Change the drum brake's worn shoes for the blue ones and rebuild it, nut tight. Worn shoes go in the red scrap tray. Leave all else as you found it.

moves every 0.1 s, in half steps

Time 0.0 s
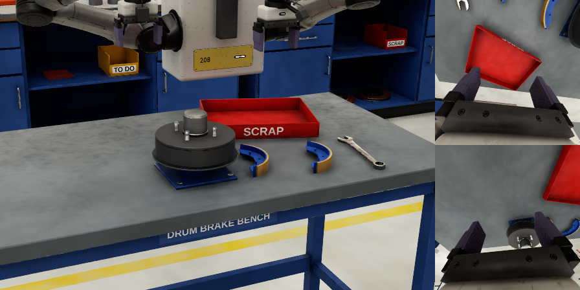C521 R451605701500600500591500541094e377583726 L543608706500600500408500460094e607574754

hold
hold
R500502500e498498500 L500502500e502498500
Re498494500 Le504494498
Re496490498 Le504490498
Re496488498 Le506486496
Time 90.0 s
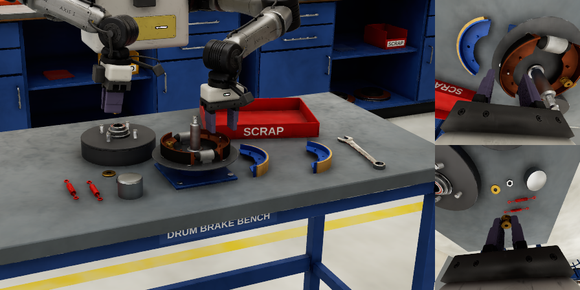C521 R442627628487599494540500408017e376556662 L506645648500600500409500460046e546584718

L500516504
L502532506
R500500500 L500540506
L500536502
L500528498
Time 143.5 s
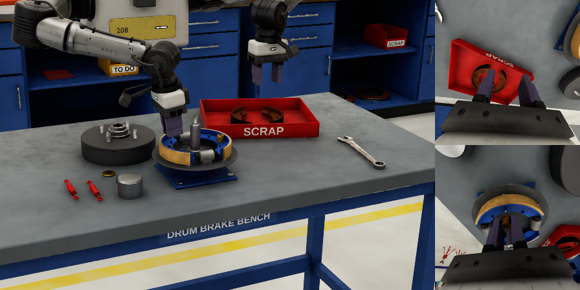C521 R477644636513599506460500592017e395583656 L536628692500600500408500460046e577556758

R500502500
R500508500
R500512500
R500512498
R500510498
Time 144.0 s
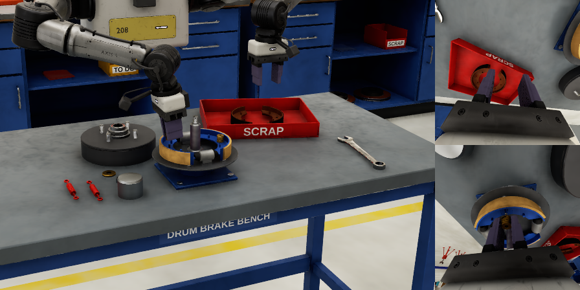C521 R477646636513599506460500592017e395584656 L536628692500600500408500460046e577556758

R500512500
R500512500
R500512500
R500510500
R500510500
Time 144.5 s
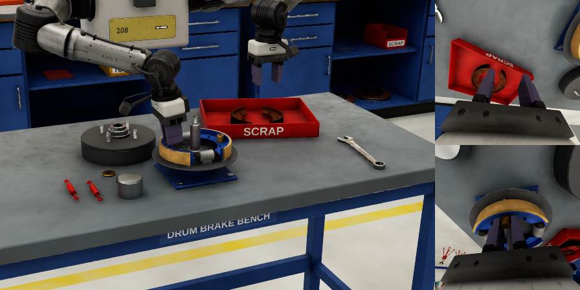C521 R477649636513599506460500592017e395586656 L536628692500600500408500460046e577556758

R500510500
R500510500
R500510500
R500510500
R500510500
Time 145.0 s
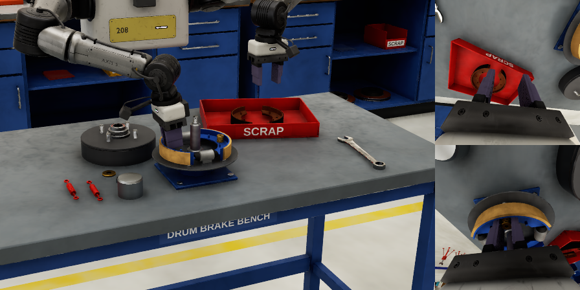C521 R477651636513599506460500592017e395588656 L536628692500600500408500460046e577556758

R500510500
R500514500
R500518500
R500524500
R500528500
hold
R500522500
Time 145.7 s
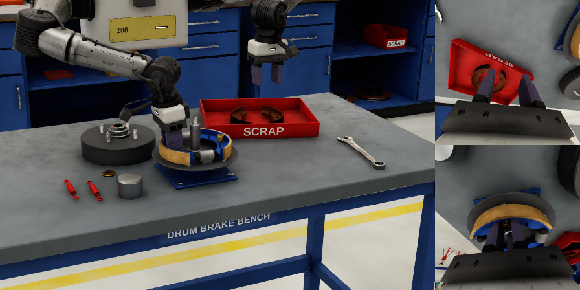C521 R477652636512599506460500592017e396589656 L536628692500600500408500460046e577556758

R500500500
hold
hold
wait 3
R500500500500500500513
hold
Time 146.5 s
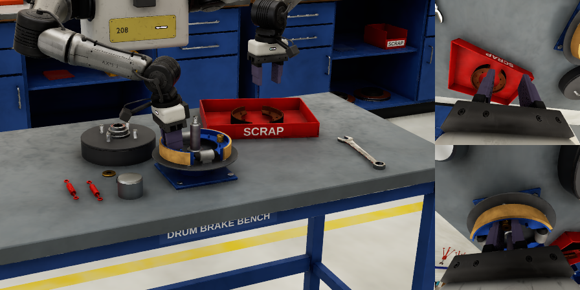C521 R477652636513599506460500592017e395589656 L536628692500600500408500460046e577556758

hold
hold
hold
hold
R500494500
